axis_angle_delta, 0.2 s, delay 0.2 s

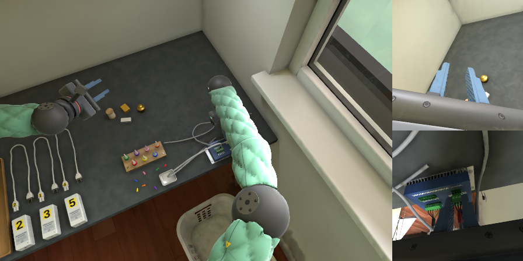R 949 -264 824, -41 -34 -85, 65 -76 -1, 15. L 879 176 1062, 90 -11 -41, -38 -65 -66, 30. Camera 469 -287 1722, 45 15 -88, 29 -96 -2

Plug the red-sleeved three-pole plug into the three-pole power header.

right position: 0.0 0.0 -0.5; gripper: 0.0
left position: 0.0 0.0 0.0; rotation: 0.64 -0.77 -0.04 0.1
